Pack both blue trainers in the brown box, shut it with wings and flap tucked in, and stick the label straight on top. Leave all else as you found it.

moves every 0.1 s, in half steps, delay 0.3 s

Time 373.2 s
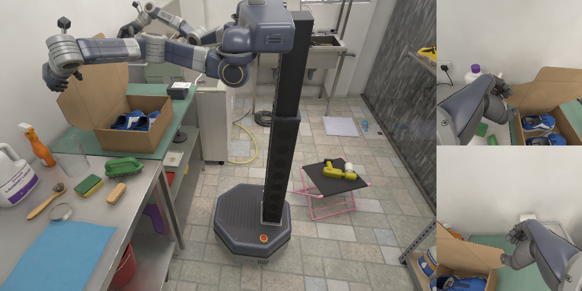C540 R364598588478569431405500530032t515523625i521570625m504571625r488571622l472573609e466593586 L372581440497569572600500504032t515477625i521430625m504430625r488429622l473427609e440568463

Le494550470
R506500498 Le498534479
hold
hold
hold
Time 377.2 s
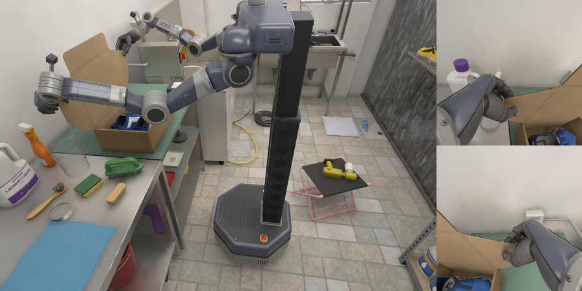C540 R361608579478569431405500530014t516533624i521561625m504563625r488562622l472564609e466602581 L344608451497569572600500504021t515471625i521436626m504435626r488434622l472432609e442605428

Rt499500501i500496500m500496500r500495500l500495500 Lt499500500i500502500m500503500r500503500l500504500
Rt500501501m500496500r500495500l500495500 Lt500497500i500504500m500505500r500505500l500506500
Rt500503500i500497500m500495500r500495500l500495500 Li500503500r500505500l500506500
Rt500504500i500496500m500495500r500495500l500495500 Li500504500m500504500r500505500l500506500
R504496498t500502500m500495500r500499500l500495500 Lt500497500i500504500m500505500r500506500l500505500
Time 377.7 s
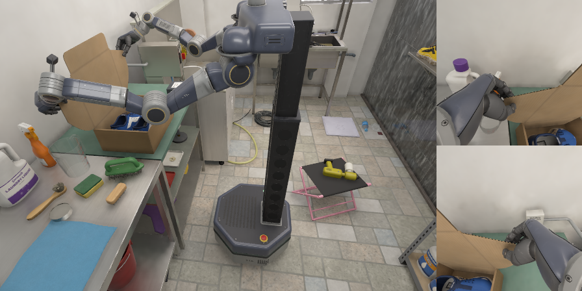C540 R361608578478569431405500530008t515536624i521557625m504559625r488559622l472560609e466602581 L344608451497569572600500504009t515465623i521441625m504440625r488441622l472440610e442605428

Rt500499500i500496500m500495500 Lt500501500i500504500m500505500r500500499
Rt501506498i500498499m500499499r500498499l500497500 Li500504500m500505500
Rt502518494i499493497m500497498r500497499 Lt500495498i500502499m500501499r500502499l501502500
Rt504529487i499489494m501495496r500496498 Lt502482494i499506497m500503498r500502499
Rt504530486i499487494m501493496r501495498 Lt503472488i499511494m500505496r501503499
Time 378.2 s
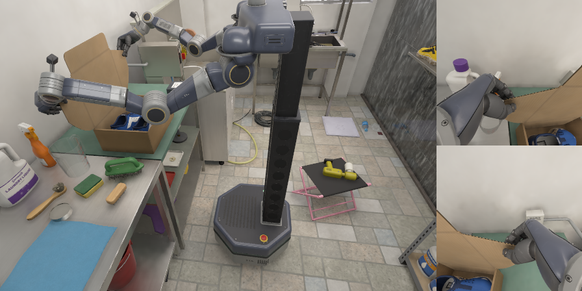C540 R361608579478569431405500530002t515536625i521552625m504553626r487556622l472553609e466602581 L344608451497569572600500504003t515465624i521446625m504447626r487445622l472447610e442605428

Ri499485493m501492496l500499500 Lt503471487i499513494m500508496r501504498
Lt503473488
Lt503474488m501509496
Li500514493m501509495
L504498498
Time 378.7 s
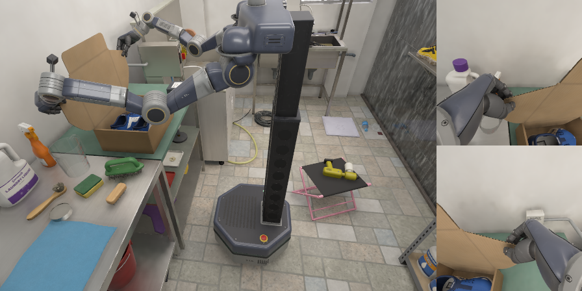C540 R361608578478569431405500530000t514540624i518552624m505554625r488555622l472552609e466602581 L344608451497569572600500504000t515460623i520448624m504447625r488445621l473449610e442605428

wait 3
L504496500
L505494502
hold
hold
Ri503484493 Li494514493
